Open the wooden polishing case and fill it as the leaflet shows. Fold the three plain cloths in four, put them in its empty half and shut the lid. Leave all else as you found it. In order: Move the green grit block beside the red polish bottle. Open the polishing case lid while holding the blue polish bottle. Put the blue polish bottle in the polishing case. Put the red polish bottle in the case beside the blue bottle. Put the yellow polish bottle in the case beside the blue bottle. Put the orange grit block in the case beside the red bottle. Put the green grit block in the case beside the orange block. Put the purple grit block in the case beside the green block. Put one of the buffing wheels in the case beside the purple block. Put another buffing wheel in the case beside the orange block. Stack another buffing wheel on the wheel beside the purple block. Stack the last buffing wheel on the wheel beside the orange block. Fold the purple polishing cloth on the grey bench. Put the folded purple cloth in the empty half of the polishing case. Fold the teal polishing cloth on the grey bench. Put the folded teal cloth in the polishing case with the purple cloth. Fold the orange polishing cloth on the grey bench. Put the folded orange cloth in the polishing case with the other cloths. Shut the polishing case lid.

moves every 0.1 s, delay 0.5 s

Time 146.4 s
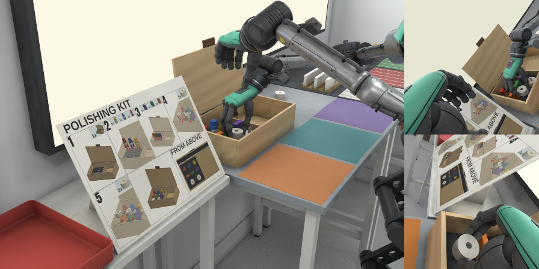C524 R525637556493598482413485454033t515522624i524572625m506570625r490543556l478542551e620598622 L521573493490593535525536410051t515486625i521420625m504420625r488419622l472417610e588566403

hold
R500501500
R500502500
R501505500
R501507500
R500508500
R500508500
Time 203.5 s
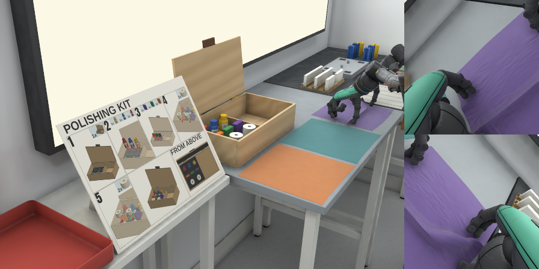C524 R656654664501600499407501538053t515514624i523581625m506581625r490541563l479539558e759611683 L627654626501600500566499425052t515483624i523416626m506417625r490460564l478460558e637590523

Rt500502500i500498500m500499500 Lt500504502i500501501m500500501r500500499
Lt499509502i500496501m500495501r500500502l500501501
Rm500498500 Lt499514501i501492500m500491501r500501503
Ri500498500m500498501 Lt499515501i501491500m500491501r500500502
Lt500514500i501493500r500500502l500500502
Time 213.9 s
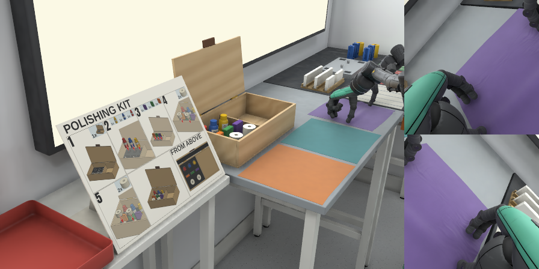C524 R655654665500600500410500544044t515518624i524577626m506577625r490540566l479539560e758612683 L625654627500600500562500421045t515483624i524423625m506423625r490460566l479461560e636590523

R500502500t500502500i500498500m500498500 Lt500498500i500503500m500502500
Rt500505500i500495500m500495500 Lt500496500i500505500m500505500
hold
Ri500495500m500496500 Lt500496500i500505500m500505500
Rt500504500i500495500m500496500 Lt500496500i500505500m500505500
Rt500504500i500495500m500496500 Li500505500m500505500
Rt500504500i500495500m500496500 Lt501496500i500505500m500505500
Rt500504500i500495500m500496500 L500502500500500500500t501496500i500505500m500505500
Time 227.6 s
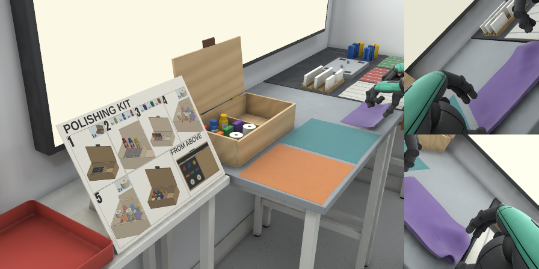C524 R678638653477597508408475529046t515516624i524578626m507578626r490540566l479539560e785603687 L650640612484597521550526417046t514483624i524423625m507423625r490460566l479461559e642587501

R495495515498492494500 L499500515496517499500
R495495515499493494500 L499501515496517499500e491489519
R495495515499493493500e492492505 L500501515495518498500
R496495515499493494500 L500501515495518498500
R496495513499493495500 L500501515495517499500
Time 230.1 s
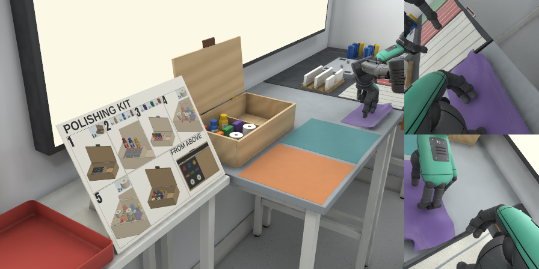C524 R674633670500600500400500501046t515516624i524578626m507578626r490540566l479539560e779594692 L652654638500600499442499418046t514483624i524423625m507423625r490460566l479461559e635586538

Lt501495500i500505500m500504500
Lm500504500
L500502500t500496500i500505500m500504500
Lt500497500i500504500m500504500
Lt500497500i500504500m500504500
Lt500497500i500504500m500504500
Lt500497500i500504500m500504500
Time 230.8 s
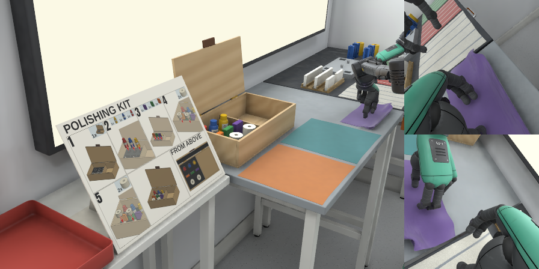C524 R674633670500600500400500501046t515516624i524578626m507578626r490540566l479539560e779594692 L653654638500600500442500418038t515479624i524426625m506427625r490460566l479461559e635586538

Lt500497500i500504500m500504500
Lt500497500i500504500m500504500
Lt500497500i500504500m500504500
Lt500496500i500504500m500504500
Li500504500m500504500
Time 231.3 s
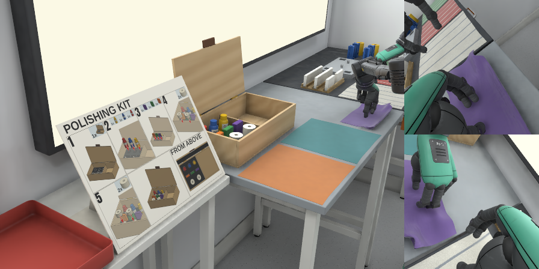C524 R674633670500600500400500501046t515516624i524578626m507578626r490540566l479539560e779594692 L653654638500600500442500418029t515475624i524431625m506432625r490460566l479461559e635586539

Lt500496500i500504500m500504500
Lt499496500i500504500m500504500
Li500504500m500504500
Lt500496500i500504500m500505500
Lt500496500i500504500m500505500
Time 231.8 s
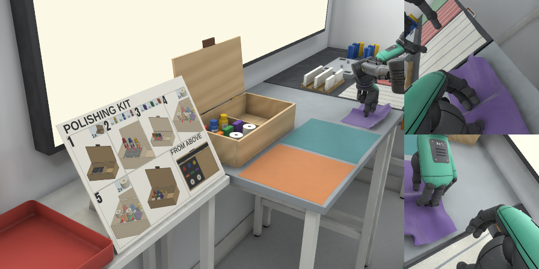C524 R674633670500600500400500501046t515516624i524578626m507578626r490540566l479539560e779594692 L653654638500600500442500418019t516471624i524436625m506438625r490460566l479461559e635586539

Lt500496500i500504500m500505500
Lt500495500i500504500m500505500
Lt500495500i500504500m500505500
Lt500494500i500504500m500505500
Lt500493499i500505500m500505500
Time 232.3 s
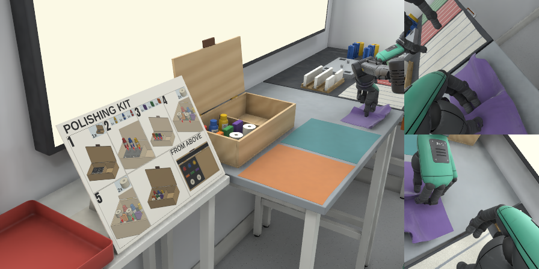C524 R674633670500600500400500501046t515516624i524578626m507578626r490540566l479539560e779594692 L653654638500600500442500418008t515466624i524442625m507445625r490460566l479461559e635586539

Lt500497499i500505500m500505500
Li499506499m499502499
Lt500493498i499503499m499503499
Lt501486496i498504498m499505497r500500499l500500499
Lt502479494i498506497m499508496r500500497l500500497
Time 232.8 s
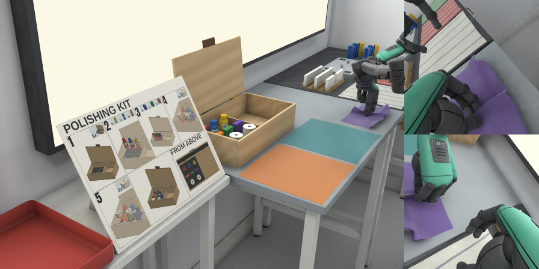C524 R674633670500600500400500501046t515516624i524578626m507578626r490540566l479539560e779594692 L653654638500600500442499418001t515465626i524447626m507450626r490460566l479461559e635586539

Lt503476492i497509496m499510495l501500497
Lr500500497
Lr500500497l501499498
Ll500500498
Lr500500497l500500498
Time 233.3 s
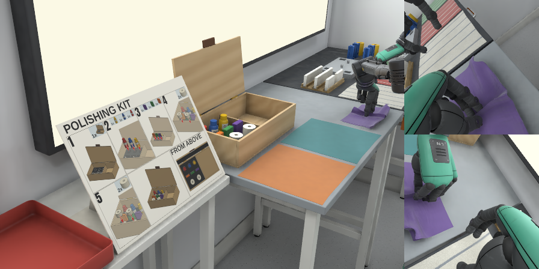C524 R674633670500600500400500501046t515516624i524578626m507578626r490540566l479539560e779594692 L653654638500600500442499418000t514465625i524448626m506451626r490460564l479461558e635586539

Lr500500497l500500498
Ll500499498
Lr500499497l500499498
L500502499l500499498
L500500499
L500497499r500499499l500499499
L500494499l500499499
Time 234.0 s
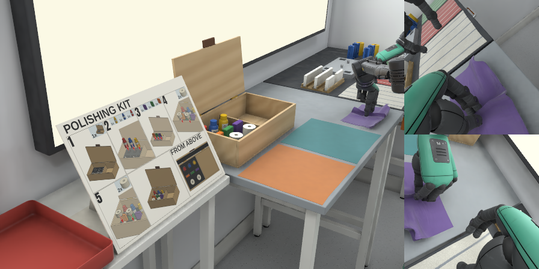C524 R674633670500600500400500501046t515516624i524578626m507578626r490540566l479539560e779594692 L653654638499600500442499418000t515464625i523448626m507450626r490460559l479460553e635586539

L500490500r499498499e498492499
L500485500
L500481500
L501478500
L500476500
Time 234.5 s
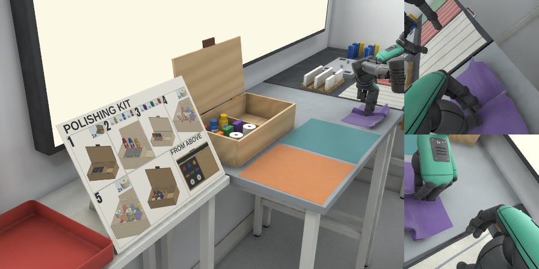C524 R673633670500600500400500501046t515516624i524578626m507578626r490540566l479539560e779594692 L652652638500600499442499418000t515464625i523449625m508450626r490459557l478459551e635586538

L501475500
L500475500
L500476500
L500476500e499489499
L500476500e499487499
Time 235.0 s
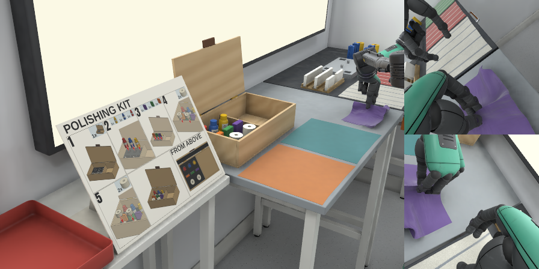C524 R674633670500600500400500501046t515516624i524578626m507578626r490540566l479539560e779594692 L652644638500600499442499418000t515464625i523449625m508450626r490458556l478458551e634581537

L497475500501497499500
L492476499503492498500
L486475498504488498500
L483475497505485498500
L485477497504486498500
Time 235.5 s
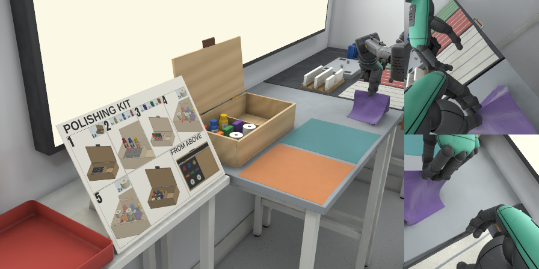C524 R674633670500600500400500501046t515516624i524578626m507578626r490540566l479539560e779594692 L652630638499600500442499418000t515464625i523449625m508450626r490458556l478458551e633576537

L488483497503489498500
L492489499502493499500
hold
L500498500501499500500
hold
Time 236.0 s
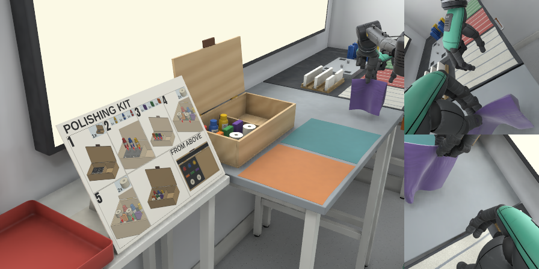C524 R673633670500600500400500501046t515516624i524578626m507578626r490540566l479539560e779594692 L646619637502600506461507408000t515464625i523449625m508450626r490458556l478458551e633572530

hold
L500500500
hold
hold
hold
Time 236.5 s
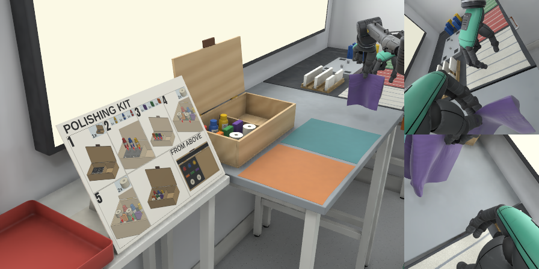C524 R674633670500600500400500501046t515516624i524578626m507578626r490540566l479539560e779594692 L644617637503600508465509407000t515464625i523449625m508450626r490458556l478458551e633571527

hold
hold
hold
L496498498501498500500
L489496495502495500500
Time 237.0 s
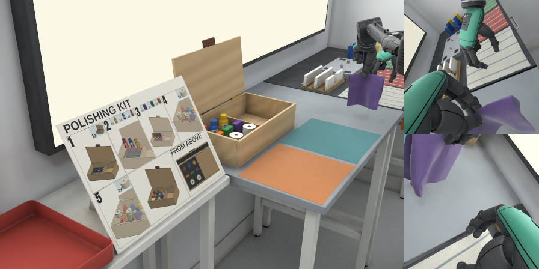C524 R674633670500600500400500501046t515516624i524578626m507578626r490540566l479539560e779594692 L644617637503600508465509407000t515464625i523449625m508450626r490458556l478458551e633571527

L479492491504490500500e502495482
L471488488505486500500
L467486486506483500500
L465485485507483500500
L464485485507483500500
L464485485507482500500
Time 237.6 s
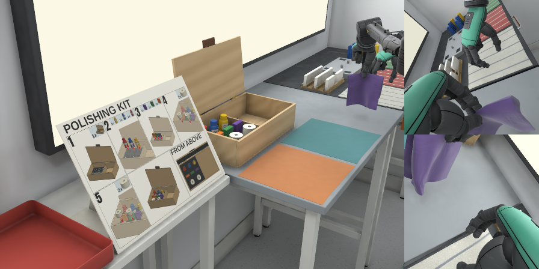C524 R674633670500600500400500501046t515516624i524578626m507578626r490540566l479539560e779594692 L640615636502599511472511405000t515464625i523449625m508450626r490458556l478458551e633571524

L465485485507482500500
L465485485507482500500
L464486485507483500500e506495484
L464487485506483500500
L464489486506484501500
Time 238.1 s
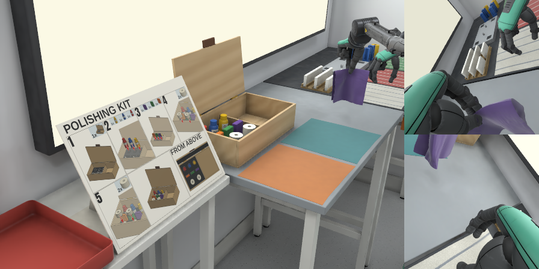C524 R674633670500600500400500501046t515516624i524578626m507578626r490540566l479539560e779594692 L624609630498598521497521402000t515464625i523449625m508450626r490458556l478458551e636569512

L463492487505485502500
L461496488505486503500
L460499489504487503500
L460500489504488503500
L460500490504488503500
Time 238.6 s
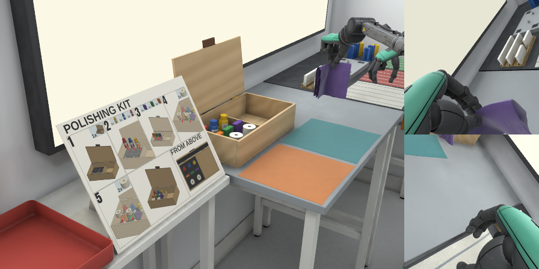C524 R674633670500600500400500501046t515516624i524578626m507578626r490540566l479539560e779594692 L604601622490594531529533410000t515464625i523449625m508450626r490458556l478458551e639568504

L460500489504488503500
L460500489503488503500
L460499489503488503500e498500505
L460499490504488503500e496500509
L460499490504488503500e496502510
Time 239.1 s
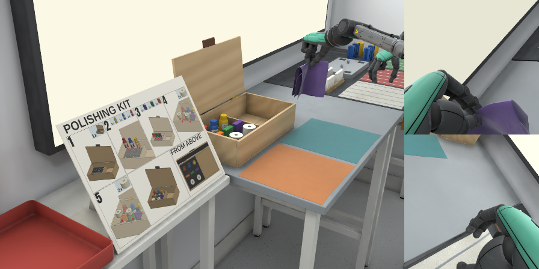C524 R674633670500600500400500501046t515516624i524578626m507578626r490540566l479539560e779594692 L586600618479592534544540420000t515464625i523449625m508450626r490458556l478458551e639569503

L461500490504488503500e496504511
L462501490504488503500
L464504491503489503500
L471508494503491503500
L478512498502493503500
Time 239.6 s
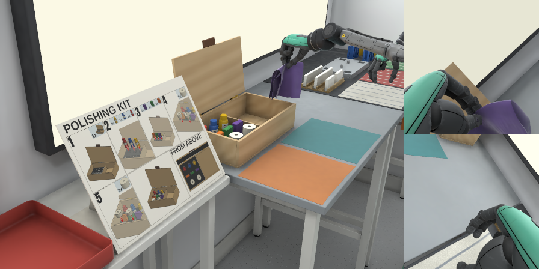C524 R674633670500600500400500501046t515516624i524578626m507578626r490540566l479539560e779594692 L565601613468588535558547433000t515464625i523449625m508450626r490458556l478458551e638570507

L485518500502495503500
L489519501501496502500
L492520501501497502500
L495519502501498502500
L497519502
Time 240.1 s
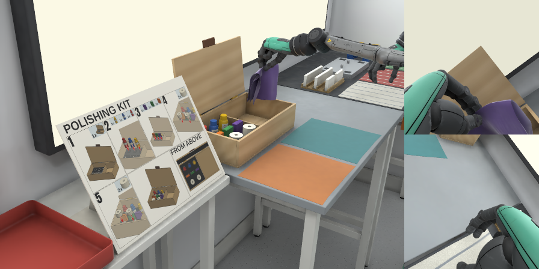C524 R674633670500600500400500501046t515516624i524578626m507578626r490540566l479539560e779594692 L548603609459585533566553447000t515464625i523449625m508450626r490458556l478458551e636573513

L498518501
L499517500501500501500
L500516501
L499512500
L499507500
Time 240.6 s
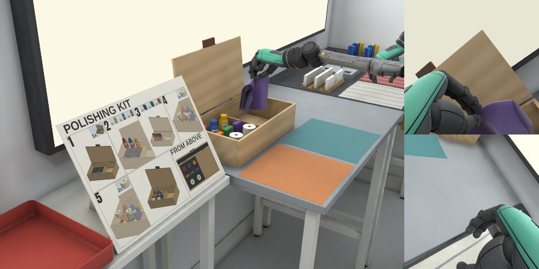C524 R674633670500600500400500501046t515516624i524578626m507578626r490540566l479539560e779594692 L543612609454583532567556452000t515464625i523449625m508450626r490458556l478458551e635580517

L500503500
hold
hold
hold
hold
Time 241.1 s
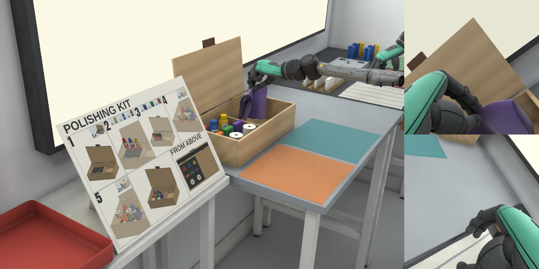C524 R673633670500600500400500501046t515516624i524578626m507578626r490540566l479539560e779594692 L542620610453582533567557453000t515464625i523449625m508450626r490458556l478458551e636584518

hold
hold
hold
hold
hold
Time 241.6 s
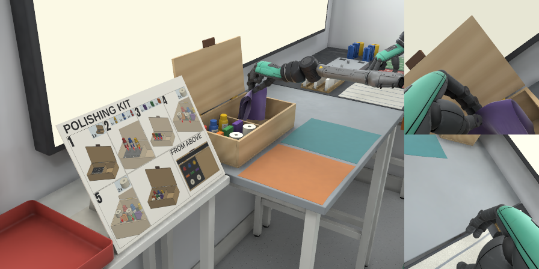C524 R674633670500600500400500501046t515516624i524578626m507578626r490540566l479539560e779594692 L542621610453582533567557453000t515464625i523449625m508450626r490458556l478458551e636584518

hold
hold
L497499502
L493500505500500501500
L488500508501500502500
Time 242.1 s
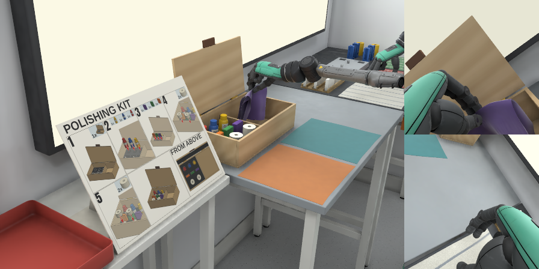C524 R674633670500600500400500501046t515516624i524578626m507578626r490540566l479539560e779594692 L542621610453582533567557453000t515464625i523449625m508450626r490458556l478458551e636584518

L485500510501500502500
L483500511501500502500
L482500511501500502500
L483501510501500502500
L486501509
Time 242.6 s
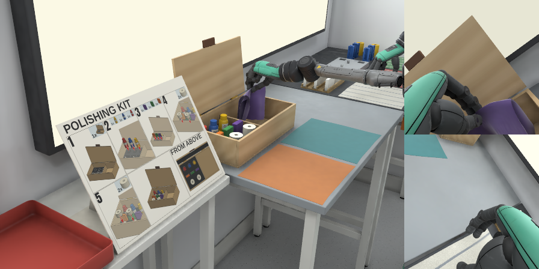C524 R674633670500600500400500501046t515516624i524578626m507578626r490540566l479539560e779594692 L539621612452581534566559453000t515464625i523449625m508450626r490458556l478458551e635585522

L491505506501500501500
L497509502
L503512498
L506510495
L509508493
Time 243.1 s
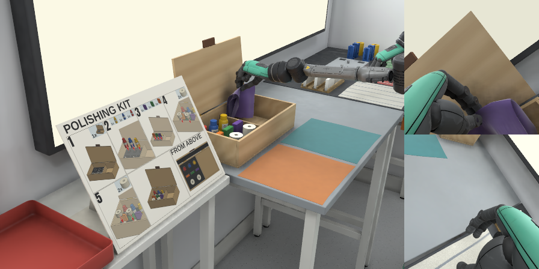C524 R673633670500600500400500501046t515516624i524578626m507578626r490540566l479539560e779594692 L531621617451580535565561454000t515464625i523449625m508450626r490458556l478458551e634583535

L511507491
L513507491499500499500e502507479
L512507491e501503481
L512507492499500498500e502502483
L512508492499500498500e503503484
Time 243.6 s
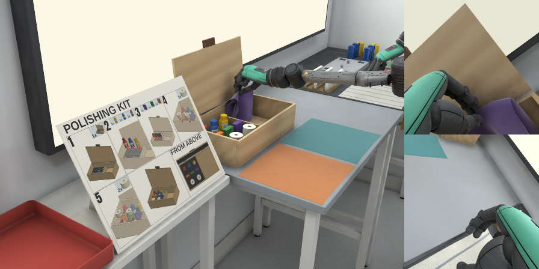C524 R673633670500600500400500501046t515516624i524578626m507578626r490540566l479539560e779594692 L533626616450579535564561454000t515464625i523449625m508450626r490458556l478458551e635588534

L511508492499500498500
L511509492499500498500
L511509493498500498500
L511509493498500498500
L510509494498500497500
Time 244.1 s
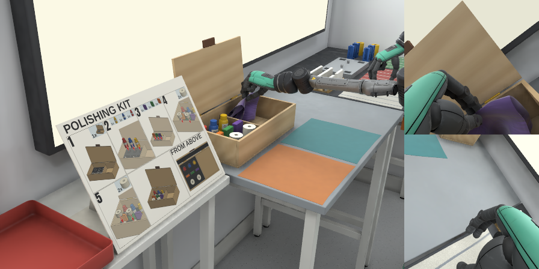C524 R673633670500600500400500501046t515516624i524578626m507578626r490540566l479539560e779594692 L538630612452581534566559453000t515464625i523449625m508450626r490458556l478458551e637591525

L508510494498500496500
L507509495497500496500
L508509495497500496500
L508509494497500495500
L507510494497500495500
